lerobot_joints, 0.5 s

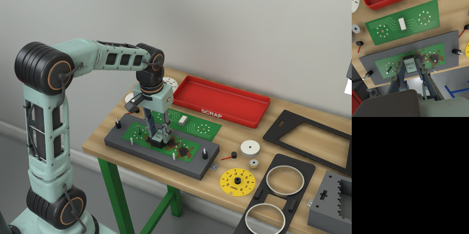R joints 1 9 1 118 0 53 -7, 416 -1 37, -1 0 -100, 12 -99 0, 35. Torso joints 256. Base. Camera -358 -755 1163, 53 47 -70, 59 -80 -9
{"j1.pos": 1.2, "j2.pos": 8.8, "j3.pos": 1.2, "j4.pos": 118.4, "j5.pos": -0.3, "j6.pos": 53.3, "j7.pos": -6.9, "grip.pos": 25, "t1.pos": 255.7, "forward.pos": 0.0, "left.pos": 0.0, "turn_left.pos": 0.0}

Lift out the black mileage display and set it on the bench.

{"j1.pos": 2.3, "j2.pos": 7.6, "j3.pos": 0.5, "j4.pos": 113.6, "j5.pos": -0.2, "j6.pos": 59.2, "j7.pos": -8.8, "grip.pos": 19, "t1.pos": 255.7, "forward.pos": 0.0, "left.pos": 0.0, "turn_left.pos": 0.0}
